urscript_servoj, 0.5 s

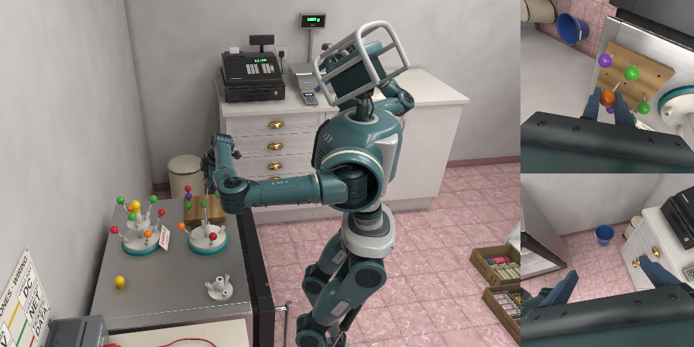R joints 101 134 -59 114 -73 87 -33, 202 -577 348, 66 -9 -75, 18 -95 27, 110. L joints 83 16 -86 88 -114 74 -79, 541 -22 124, 36 -19 -91, -41 85 -34, 24. Torso joints 449. Base. Camera 111 1180 943, 16 -84 -53, -98 -20 1
servoj([1.7556, 2.3346, -1.0337, 1.9900, -1.2777, 1.5166, -0.5685]) # right
rq_move(0) # right
servoj([1.4461, 0.2791, -1.5010, 1.5289, -1.9857, 1.2999, -1.3718]) # left
rq_move(200) # left
set_torso([0.449])
set_base([0.000, 0.000, 0.0000])

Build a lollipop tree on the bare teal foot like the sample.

servoj([1.4872, 0.4529, -1.5440, 1.7965, -1.9495, 1.3259, -1.6385]) # left
rq_move(216) # left
